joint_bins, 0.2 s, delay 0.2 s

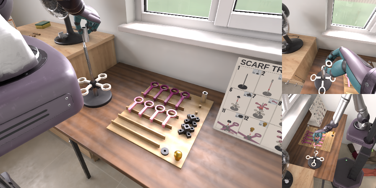R joints -27 30 18 132 20 -29 25, 377 322 357, -3 52 -85, 100 5 0, 15, tips 15 32 125, 23 60 125, 6 63 125, -10 43 56, -22 42 50. Torso joints 892. Base. Camera 51 -325 563, 55 57 -61, 70 -71 -3

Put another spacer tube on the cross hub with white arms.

125 134 127 125 131 125 126 1 128 128 128 128 128 128 128 128 128 128 128 128 128 128 128 128 128 128 128
